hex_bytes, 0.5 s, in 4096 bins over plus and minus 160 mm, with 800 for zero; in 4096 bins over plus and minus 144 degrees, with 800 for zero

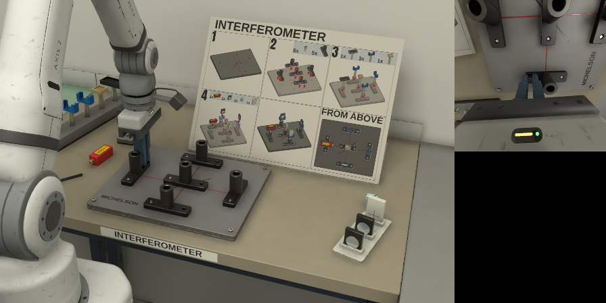R -167 635 1071, 0 100 0, -28 0 -96, 9. Base. Camera 670, 1 50 87, 100 -1 0

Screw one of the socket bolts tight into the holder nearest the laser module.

8018018008017FCB8AFF4800800800
